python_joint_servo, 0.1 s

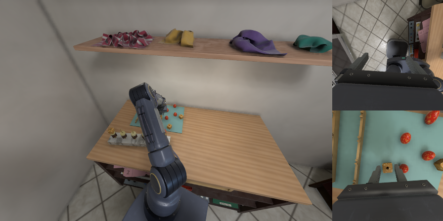R joints 28 46 -48 82 44 30 -29, 361 -684 871, 17 -30 -94, -87 -50 0, 39. L joints -12 3 6 78 -20 105 13, 371 245 1285, 0 0 -100, 0 -100 0, 110. Torso joints 558. Base. Head -64 43. Camera 8 -76 1577, 32 -65 -69, -90 -44 0
right.servo_j([0.489, 0.808, -0.844, 1.425, 0.772, 0.521, -0.502])
right.gripper.move(0.039)
left.servo_j([-0.206, 0.046, 0.097, 1.355, -0.350, 1.834, 0.227])
left.gripper.move(0.110)
torso.move(0.558)
base.move(0.000, 0.000, 0.000)
head.move(-1.119, 0.756)

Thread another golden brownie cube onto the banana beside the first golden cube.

right.servo_j([0.497, 0.817, -0.835, 1.425, 0.778, 0.509, -0.508])
